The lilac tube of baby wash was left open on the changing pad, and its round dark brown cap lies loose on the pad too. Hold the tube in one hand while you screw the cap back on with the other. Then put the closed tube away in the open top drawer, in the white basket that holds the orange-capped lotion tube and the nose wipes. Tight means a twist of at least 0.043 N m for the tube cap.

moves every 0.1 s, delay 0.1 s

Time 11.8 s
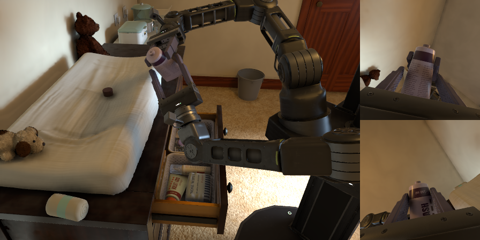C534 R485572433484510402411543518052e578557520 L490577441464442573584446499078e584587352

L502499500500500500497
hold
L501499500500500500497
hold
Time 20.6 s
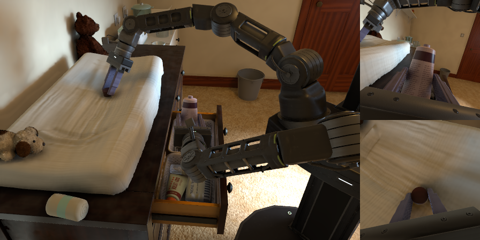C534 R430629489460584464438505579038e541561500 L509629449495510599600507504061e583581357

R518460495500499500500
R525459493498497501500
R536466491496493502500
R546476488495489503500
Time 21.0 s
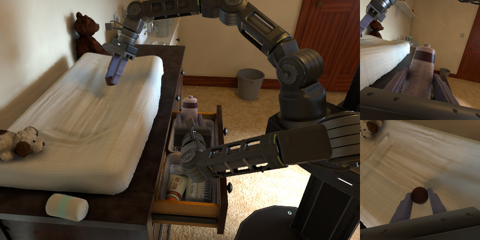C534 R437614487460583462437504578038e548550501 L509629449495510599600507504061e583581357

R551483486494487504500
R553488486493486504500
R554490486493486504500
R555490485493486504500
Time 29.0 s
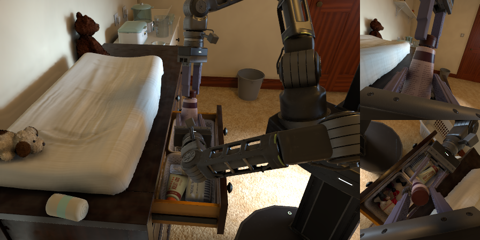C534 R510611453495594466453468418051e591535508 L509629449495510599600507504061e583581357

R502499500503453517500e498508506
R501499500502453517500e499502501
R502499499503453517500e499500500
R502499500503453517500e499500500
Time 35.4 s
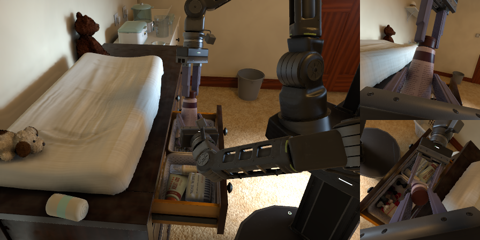C534 R510612453495594466427474436038e591514480 L509629449479508597597512520061e585577348

R501499500497549483500 L501498500500499501500
R501499500497550483500 L501498500500498501500
R501499500497550483500 L502499500501498501500
R501499500497549483500 L502499500501498501500e501498499
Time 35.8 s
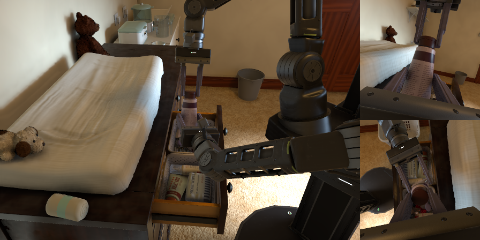C534 R510612453495594467400498507038e591513477 L509629449476508597597514522061e586577347

R501500500498545485500 L501499500500498501500e500498500
R501499500498540487500 L501499500500498501500
R501499500498535489500
R501499500499531490500 L502498499500498501500
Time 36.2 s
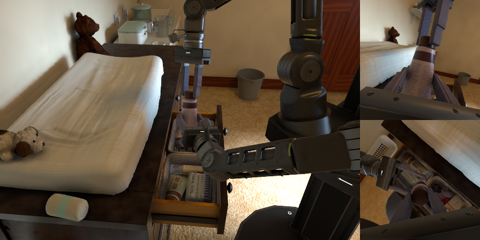C534 R510612453495594466430521568038e590512474 L508629449473507596596515526061e586577346

R501499500499527491500
R501499500499523492500 L502498499500498501500
R502499500499514495500 L501499500
R502499500500505499500
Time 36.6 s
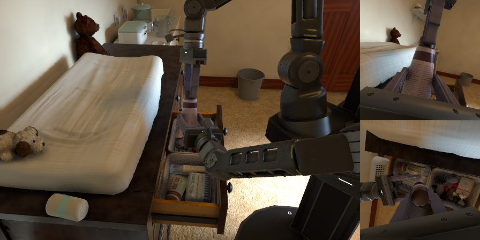C534 R510612453495594466467530589038e590511472 L509629449471507595595516528061e587576345

hold
hold
hold
hold
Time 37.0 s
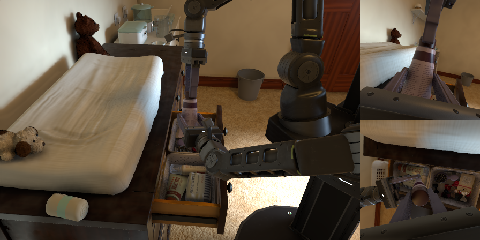C534 R510612453495594466471531591038e590511472 L509629449471507595595516528061e587577345

hold
hold
R501499500500500500524 L501499499501500500495
hold
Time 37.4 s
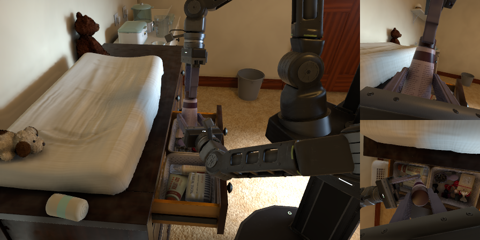C534 R510612453495594466471531591038e590511472 L509629449471507595595516528061e587577345

hold
L501498500
hold
L502498500500500500500
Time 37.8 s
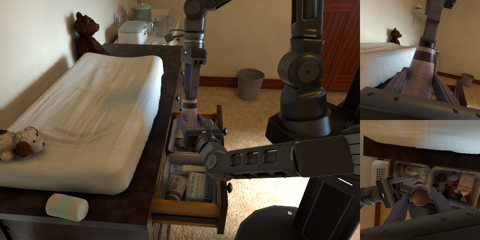C534 R510612453495594466471531591059e590511472 L508629449471506595595516528060e587577345

R502495502
R503484505
R502474511501501501500
R498468519504502503500
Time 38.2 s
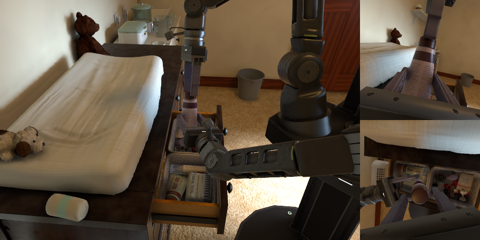C534 R510609454495594466471531591062e592511472 L509629449471507595595515528060e587577345

R493470525507502506500
R488481528509503508500 L501499500
R485489531511504509500 L501500498498500500500
R484492532512504511500 L501501494494501500500
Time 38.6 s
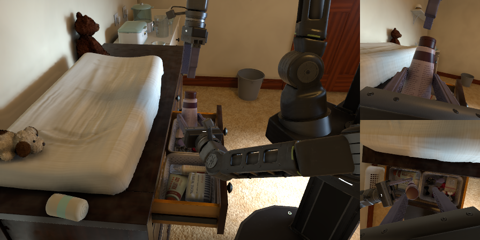C534 R506597465486596476473520594062e598511471 L509629449471507595595515528060e587577345

R485492531513504511500 L502503490489501500500
R485491530513505511500 L502505486485502499500
R485491530512505511500 L501506484483503499500
R485491531512504511500e506500497 L501506483482503499500
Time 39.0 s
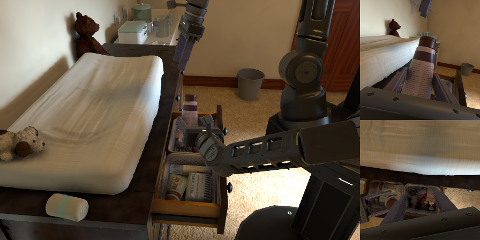C534 R499594479469595496478497598062e602511469 L509631445473522594595519524060e588568346

R485490530512504511500e504499495 L501506483482502499500
R487490527511504510500e501497489 L501505482482502499500
R490492523509504508500e498497485 L502505482482503499500
R492494518508503506500e496497485 L502505482482503499500
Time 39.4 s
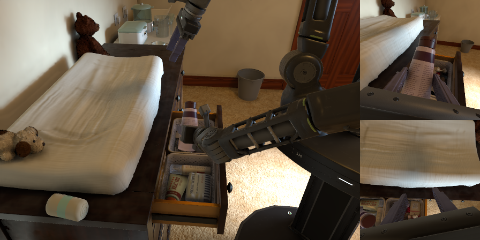C534 R492590492455588514486477596062e603510466 L509634437477547585596522514060e590554353

R494496513506502505500e496498488 L501505482481502499500
R498497506 L501505481482502500500
L502505481482503500500
L502505481482503499500
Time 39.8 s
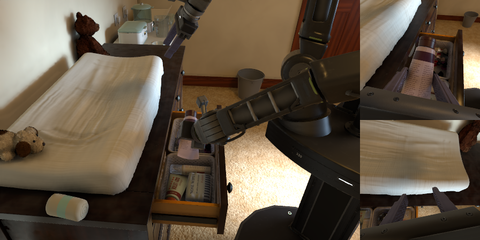C534 R488589498450583523491469595062e602509461 L509637428480570569597524504060e592546364

L501506480481502499500
L501510480481502499500
L501520481483502499500
L501536485487502499500
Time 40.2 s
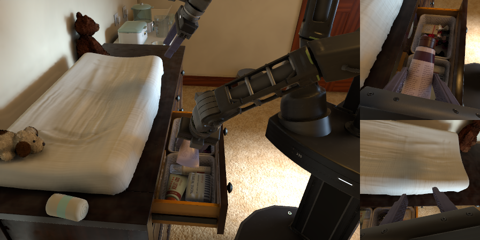C534 R489589498450583523491469595062e602509461 L509641419484587547597522493060e594542375

L501547490492501500500
L501547496
L502541498499500501500
L502532499
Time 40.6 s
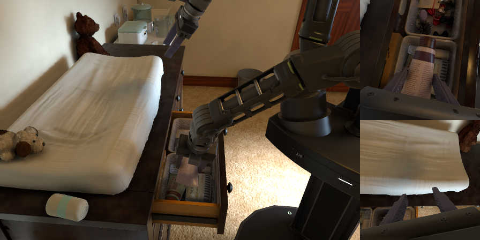C534 R489589498450583523491469595062e602509461 L509660415486592535597519489060e589551380

L501521500500500500500
L501509501
hold
L502498500
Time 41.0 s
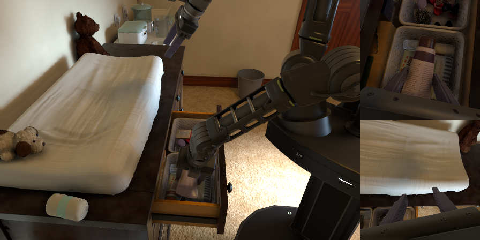C534 R489589498450583523491469595062e602509461 L509670415486593535597519488060e586557380

hold
hold
hold
hold
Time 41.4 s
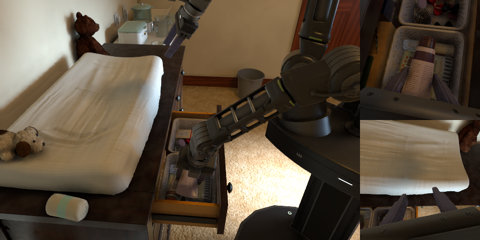C534 R489589498450583523491469595062e602509461 L509670415486593535597519488060e586557380

hold
hold
hold
hold
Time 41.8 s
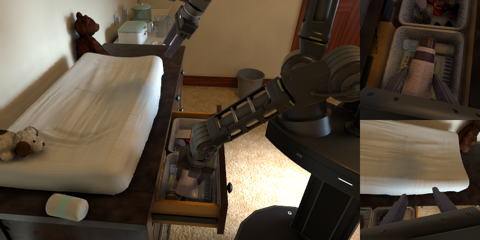C534 R489589498450583523491469595062e602509461 L509670415486593535597519488060e586557380

hold
hold
hold
hold
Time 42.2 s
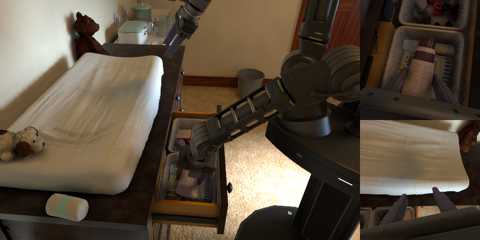C534 R489589498450583523491469595062e602509461 L509670415486593535597519488060e586557380

L501500500
L501502500
L501504499
L501504499
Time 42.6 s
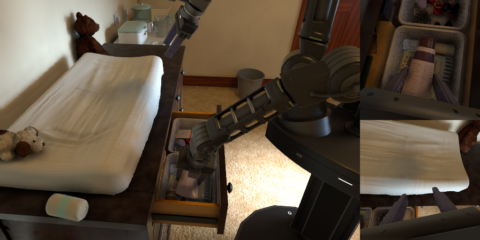C534 R489589498450583523491469595062e602509461 L509671415486593535597519488060e586558380

L501504500
L501504500
L501504500
L501504500
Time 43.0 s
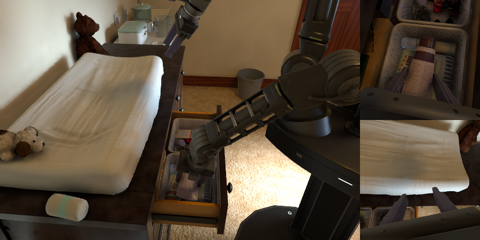C534 R489589498450583523491469595062e602509461 L509673415486593535597519488060e586559380

L501505500
L501506500
L502507499
L501499500
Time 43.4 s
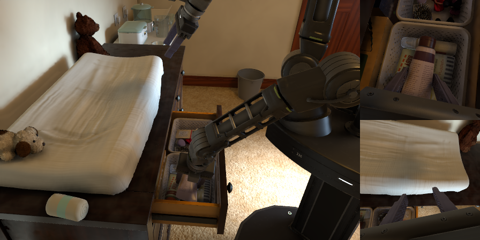C534 R489588498450583523491469595062e602509461 L509675415486593535597519489060e585561380

L502498500
hold
hold
L501500500
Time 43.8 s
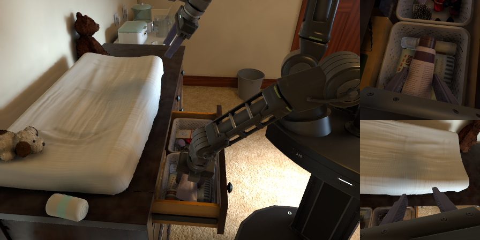C534 R489589498450583523491469595062e602509461 L509674415486593535597519488060e585560380

hold
hold
hold
hold
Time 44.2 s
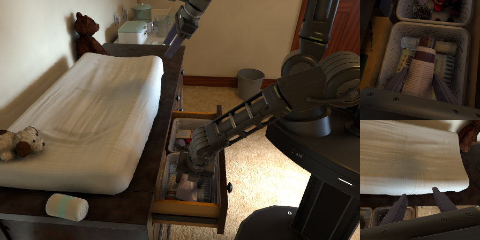C534 R489589498450583523491469595062e602509461 L509674415486593535597519488060e585560380

hold
hold
hold
L501500500500500500513
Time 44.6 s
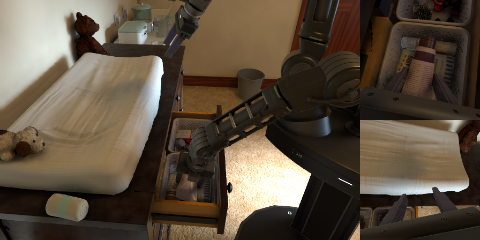C534 R489589498450583523491469595062e602509461 L509674415486593535597519488060e585560380

hold
L502500500500500501500
hold
hold
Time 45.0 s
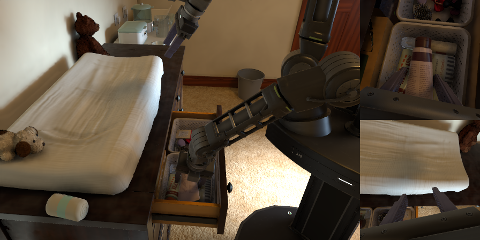C534 R489589498450583523491469595062e602509461 L509674415486593535597519488072e585560380

L502494498
L503485496
L504474495
L505464495
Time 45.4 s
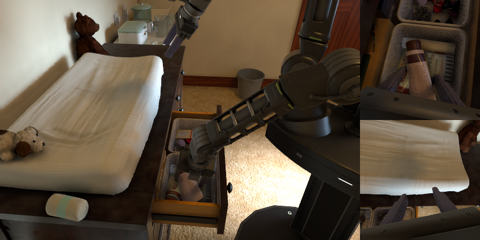C534 R489589498450583523491469595062e602509461 L509671414486593535597519488073e586558380

L509458497
L512455498
L515453500
L517453501
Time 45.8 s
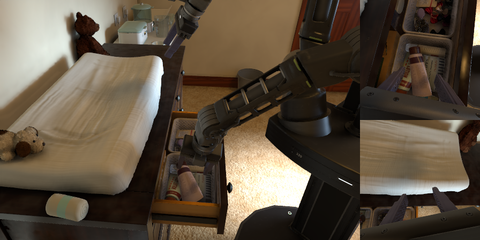C534 R489589498450583523491469595062e602509461 L512654413485593535597520489073e593544378

L516456502
L514461502
L512468501
L510474501
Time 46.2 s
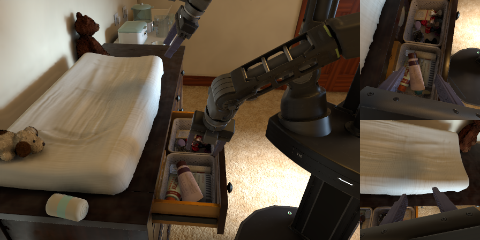C534 R489589498450583523491469595062e602509461 L519634413485593535597520489073e603531378

L507484501
L503494501
hold
hold
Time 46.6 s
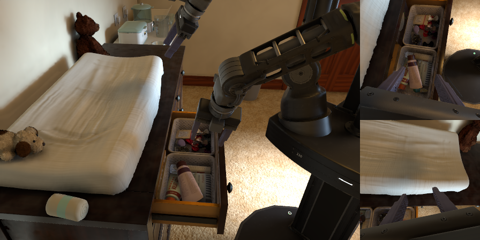C534 R489588498450583523491469595062e602509461 L521627414485593535597520489073e607528378

hold
hold
hold
hold
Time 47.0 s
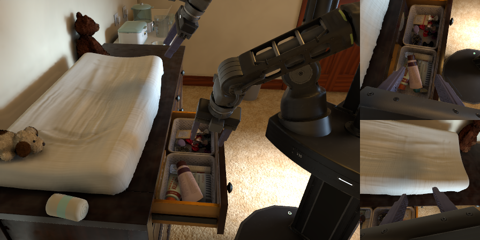C534 R489589498450583523491469595062e602509461 L521627414485593535597520488073e607528378

hold
hold
hold
hold
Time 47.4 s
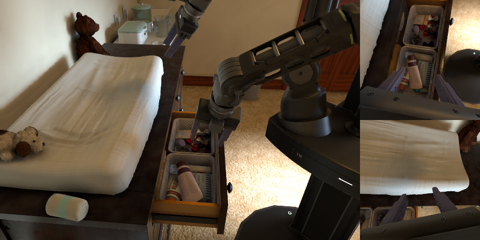C534 R489589498450583523491469595062e602509461 L521627414485593535597520488073e607528378

hold
hold
hold
hold
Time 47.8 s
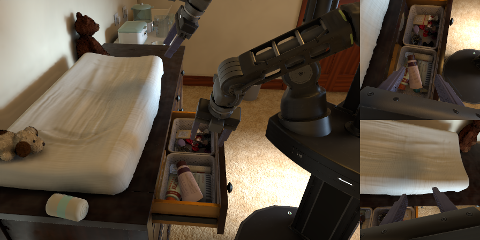C534 R489589498450583523491469595062e602509461 L521627414485593535597520488073e607528378

hold
hold
hold
hold
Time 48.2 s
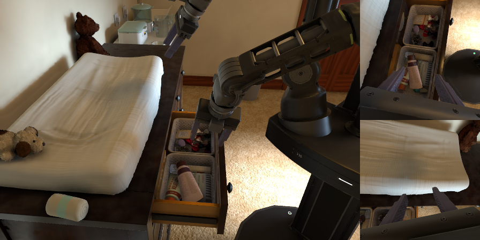C534 R489589498450583523491469595062e602509461 L521627414485593535597520488073e607528378

hold
hold
hold
hold
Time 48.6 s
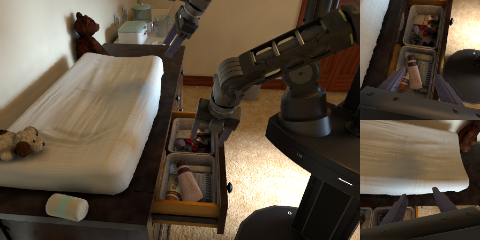C534 R489589498450583523491469595062e602509461 L521627414485593535597520488073e607528378

hold
hold
hold
hold
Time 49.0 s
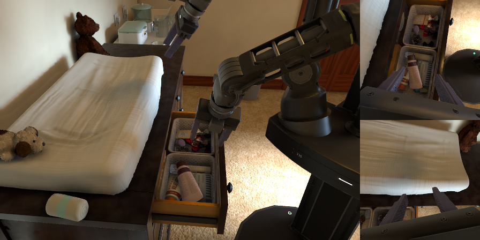C534 R489589498450583523491469595062e602509461 L521627414485593535597520488073e607528378

done
